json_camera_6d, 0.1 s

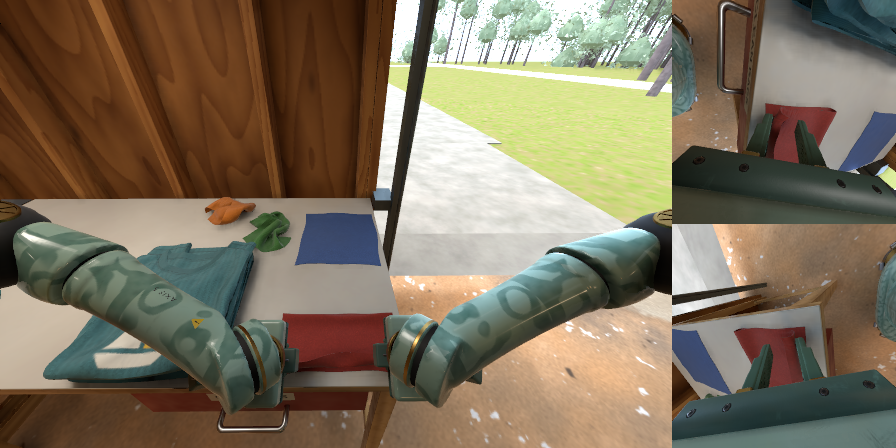R 105 249 455, 0 47 88, 0 88 -47, 33. L -104 256 450, 1 48 88, -1 -88 48, 33. Base. Head 0 36. Camera 1318, 0 -81 -58
{"right": {"position": [0.105, 0.249, 0.455], "rotation": [1.000, 0.000, 0.003, 0.002, 0.883, -0.469], "gripper": 0.033}, "left": {"position": [-0.104, 0.256, 0.450], "rotation": [-1.000, 0.014, 0.006, -0.009, -0.876, 0.482], "gripper": 0.033}, "base": [0.000, 0.000, 0.000], "head": [-0.001, 0.620]}

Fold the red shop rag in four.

{"right": {"position": [0.105, 0.257, 0.442], "rotation": [1.000, 0.000, 0.003, 0.002, 0.834, -0.552], "gripper": 0.033}, "left": {"position": [-0.104, 0.263, 0.436], "rotation": [-1.000, 0.009, 0.012, -0.001, -0.826, 0.564], "gripper": 0.033}, "base": [0.000, 0.000, 0.000], "head": [-0.001, 0.620]}
